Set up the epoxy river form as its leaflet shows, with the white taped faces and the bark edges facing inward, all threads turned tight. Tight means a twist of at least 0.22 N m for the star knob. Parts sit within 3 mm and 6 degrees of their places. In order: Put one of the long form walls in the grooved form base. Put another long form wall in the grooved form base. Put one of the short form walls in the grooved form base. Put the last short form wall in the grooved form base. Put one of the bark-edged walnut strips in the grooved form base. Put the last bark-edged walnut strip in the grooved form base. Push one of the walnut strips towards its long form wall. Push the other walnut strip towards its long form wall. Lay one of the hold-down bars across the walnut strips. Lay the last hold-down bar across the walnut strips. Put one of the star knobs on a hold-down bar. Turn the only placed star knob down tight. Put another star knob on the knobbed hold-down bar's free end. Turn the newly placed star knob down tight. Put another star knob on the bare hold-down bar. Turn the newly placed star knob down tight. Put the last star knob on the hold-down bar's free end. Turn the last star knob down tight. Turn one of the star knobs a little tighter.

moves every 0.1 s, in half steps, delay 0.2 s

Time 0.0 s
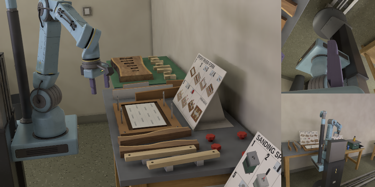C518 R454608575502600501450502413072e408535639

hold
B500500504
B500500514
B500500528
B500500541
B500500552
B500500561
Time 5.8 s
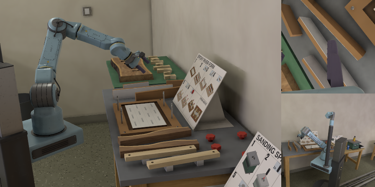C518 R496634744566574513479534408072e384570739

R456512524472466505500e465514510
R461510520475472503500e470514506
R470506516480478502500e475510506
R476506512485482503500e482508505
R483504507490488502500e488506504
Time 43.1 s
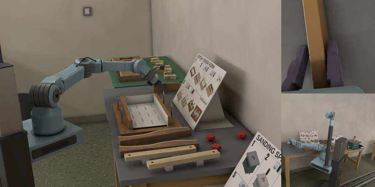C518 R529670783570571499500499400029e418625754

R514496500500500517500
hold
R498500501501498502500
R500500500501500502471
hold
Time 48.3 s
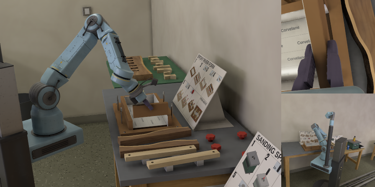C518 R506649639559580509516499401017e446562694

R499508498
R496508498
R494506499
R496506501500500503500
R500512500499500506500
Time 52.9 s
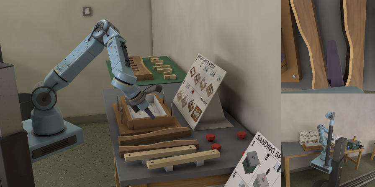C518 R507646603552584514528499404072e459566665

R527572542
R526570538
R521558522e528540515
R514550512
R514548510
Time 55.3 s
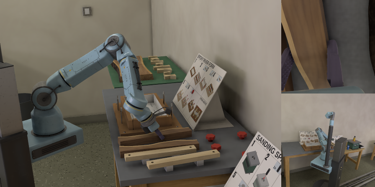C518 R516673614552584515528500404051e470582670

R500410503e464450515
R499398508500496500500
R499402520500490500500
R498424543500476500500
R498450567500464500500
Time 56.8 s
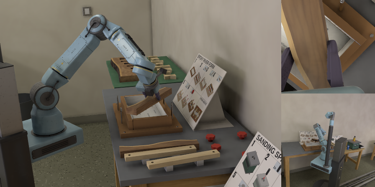C518 R514643659524584548590499456051e450562685

R494500578500456500500
R495500577500456500500
R495500577500458500500
R496506574500460500500e502516530
R495526562501466502500
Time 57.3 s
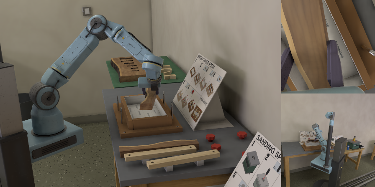C518 R512643680503584554600500496051e449563691

R496544547501474502500
R497544524500486500500
R499536508
R500520500
hold
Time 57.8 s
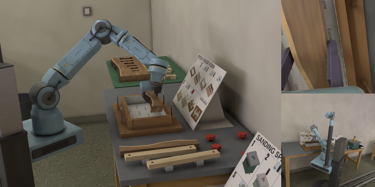C518 R511653691491584553599500516051e452570697

hold
hold
R500500500503498500500
R500502503507498503500
R500508503
R500510500
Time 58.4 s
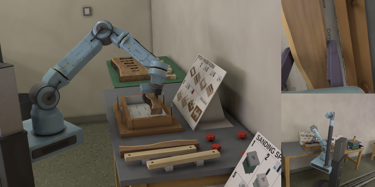C518 R511654691491583555599500517051e454571696

R499508496
R500504493
R500506497497500500500
R500512500
R500522503496500501500
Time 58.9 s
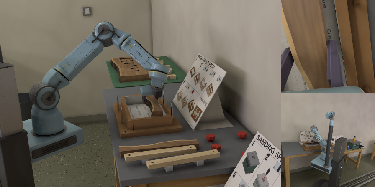C518 R511657690490583556599500516051e455572696

R500530500
R500534500
R500532500
R500526500
R500518500
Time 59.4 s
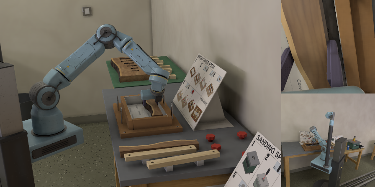C518 R511664691490584554599501517051e457577698

R499512498
R500508500
hold
R500500500
hold
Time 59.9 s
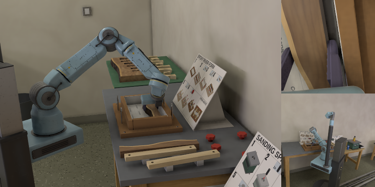C518 R511668691490584553599501516051e459579698

hold
R500502500500500500510
R500502500500500500505
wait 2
R500496500
R501490502
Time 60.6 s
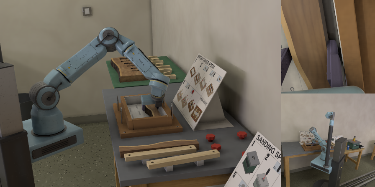C518 R511669691491584553599501516056e459579698

R503478500
R503462500e486482500
R502442499
R500424500
R498420484497506500516
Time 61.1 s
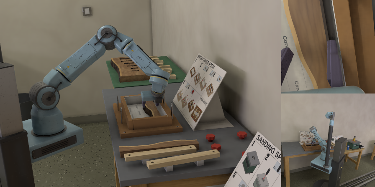C518 R512660691491584553599501516056e456575698

R497432453492518503500
R496454425491528504500
R496482405488536504500
R495498396488540504500e507498483
R495502396488542504500
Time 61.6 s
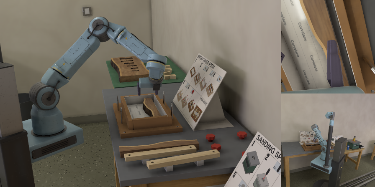C518 R511645676499588548600503497072e450565692

R497504395490542502500
R494502391491542501500
R496502393492542499500
R495502396492544499500
R496502393494544499500
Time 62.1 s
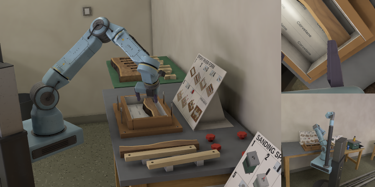C518 R510646646515592537590502457072e454565684

R496502393498544497500
R496500393498542494500e521512456
R494500394498542494500
R494502394501542494500
R494500391503544493500
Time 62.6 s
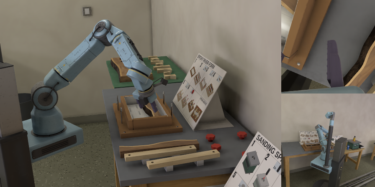C518 R509646617531592525566498425072e459568672

R496500393503544490500
R496500393503542490500
R495498396505540489500
R497498402506538488500
R496500422505530489500
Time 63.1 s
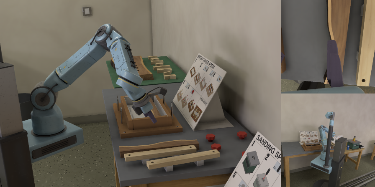C518 R508646587546588513530498405072e462570653

R498500448504520492500e506512467
R498498472502510496500
hold
R499500498
hold
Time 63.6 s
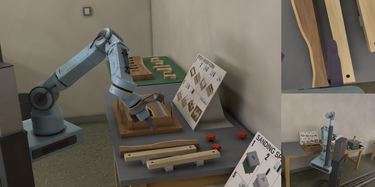C518 R507646575553585507514500401072e463572645

hold
R506510505500500500492
R512524514
R522544524
R528556529499502498500
R530562533
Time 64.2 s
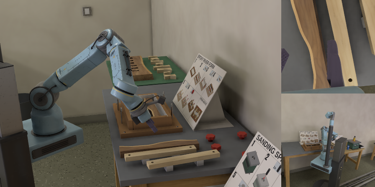C518 R510651577553585507514500401064e465575646

R528560529
R520550518
R515542511
R512540506
R511540505
